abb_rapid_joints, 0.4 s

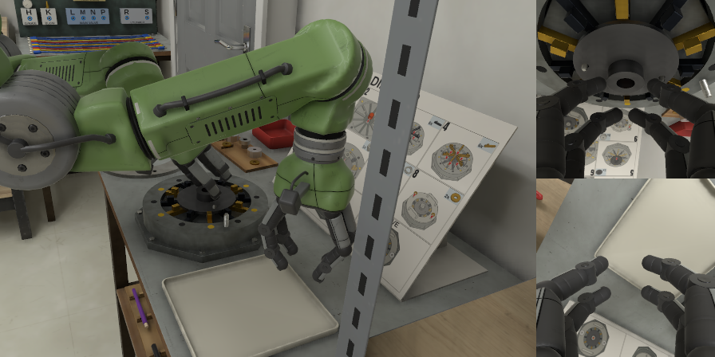R joints 5 -9 42 75 127 139 -16, 478 -230 110, 0 0 -100, -75 67 0, 33, tips 19 -25 147, 18 25 146, -18 25 146, -18 -25 146. L joints -41 -23 22 103 119 103 117, 419 67 82, 52 19 -83, -35 94 0, 40, tips 18 29 146, 18 -28 146, -18 -10 145, -18 11 145. Torso joints 820. Base. Camera 257 -685 472, 30 84 -44, 95 -31 6
T_ROB_R: MoveAbsJ [4.8,-8.6,42.2,74.8,126.7,139.4,-16.5], vmax, fine, tool0;
T_ROB_R: g_MoveTo 33.4;
T_ROB_R: Set_thumb [18.6,-24.7,146.8];
T_ROB_R: Set_index [18.4,24.7,146.4];
T_ROB_R: Set_middle [-18.4,24.8,146.3];
T_ROB_R: Set_ring [-18.4,-24.9,146.5];
T_ROB_L: MoveAbsJ [-40.7,-23.0,22.1,103.2,118.9,102.8,117.0], vmax, fine, tool0;
T_ROB_L: g_MoveTo 40.5;
T_ROB_L: Set_thumb [18.1,28.9,145.9];
T_ROB_L: Set_index [18.4,-27.5,146.1];
T_ROB_L: Set_middle [-18.4,-10.3,145.3];
T_ROB_L: Set_ring [-18.4,11.2,145.2];
Set_torso [819.6];
Set_base [0.0,0.0,0.0];

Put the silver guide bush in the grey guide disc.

T_ROB_R: MoveAbsJ [4.7,-8.5,42.2,74.7,126.6,139.4,-16.5], vmax, fine, tool0;
T_ROB_R: g_MoveTo 33.1;
T_ROB_R: Set_thumb [18.6,-24.8,146.8];
T_ROB_R: Set_index [18.4,24.4,146.5];
T_ROB_R: Set_middle [-18.4,24.3,146.3];
T_ROB_R: Set_ring [-18.4,-24.4,146.1];
T_ROB_L: MoveAbsJ [-29.0,-23.4,23.8,104.9,123.2,102.0,108.6], vmax, fine, tool0;
T_ROB_L: g_MoveTo 48.0;
T_ROB_L: Set_thumb [18.1,31.8,146.0];
T_ROB_L: Set_index [18.4,-31.2,146.2];
T_ROB_L: Set_middle [-18.4,-30.3,146.3];
T_ROB_L: Set_ring [-18.4,30.2,146.2];
Set_base [0.2,0.1,0.0];
